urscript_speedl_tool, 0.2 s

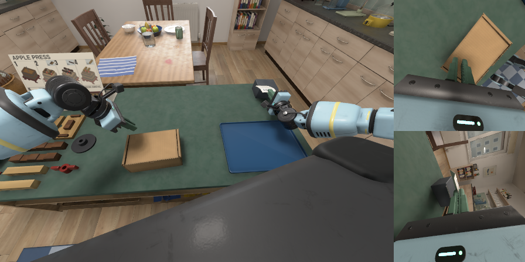R 379 430 563, 0 11 99, 1 -99 11, 0. L -249 397 312, 30 93 23, 59 2 -81, 10. Base. Head -19 54. Camera 576, 0 81 59, 100 0 0

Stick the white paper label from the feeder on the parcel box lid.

speedl(in_tool([0.212, 0.000, -0.122, -0.02, 0.07, -0.01]), a=5) # right
rq_move(255) # right
speedl(in_tool([0.000, 0.000, 0.000, 0.00, 0.00, 0.00]), a=5) # left
rq_move(232) # left
set_base([0.000, 0.000, 0.00])
set_head([0.00, 0.00])
